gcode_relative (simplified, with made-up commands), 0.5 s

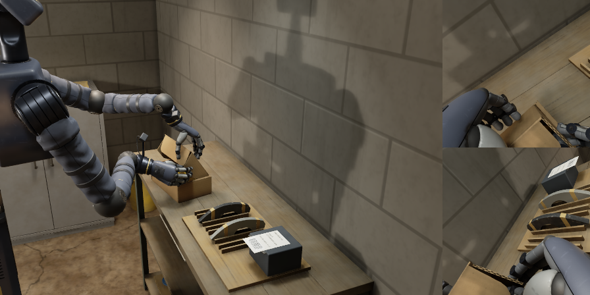R 565 -17 124, 94 18 -29, 16 -98 -9, 0, tips 14 40 125, 21 53 125, 4 54 126, -12 52 121, -27 51 109. L 592 33 156, -14 -9 -99, -98 15 13, 60, tips 15 -7 125, 21 -82 126, 4 -82 125, -13 -82 121, -28 -84 109. Base. Camera -76 -1377 809, 46 81 -37, 87 -50 0

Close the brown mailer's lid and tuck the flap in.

T2 G91 G1 X0.0 Y0.0 Z0.0 A0.0 B0.0 C0.0 S35.2
T2 M100 (thumb) 0.5 -0.7 0.0
